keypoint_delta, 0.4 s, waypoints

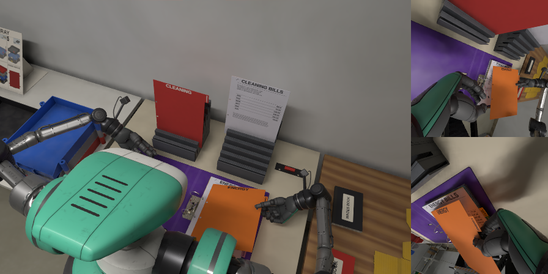R 215 1043 514, -100 1 -4, 1 100 -5, 0, tips 16 41 124, 17 52 125, 5 49 124, -9 40 58, -20 37 55. L -170 916 652, 73 8 -68, -25 -89 -38, 7, tips 15 -36 124, 24 -58 125, 6 -58 125, -9 -40 65, -21 -39 60. Base. Camera 1137, 2 78 62, 100 -2 0

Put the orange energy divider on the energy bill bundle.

R498499501500502500501502501t504529485i503483493m500488493r500499500l501501500 L493496510501507502502506504t500500500i500500500m500500500r500500499l500500500 B500500500
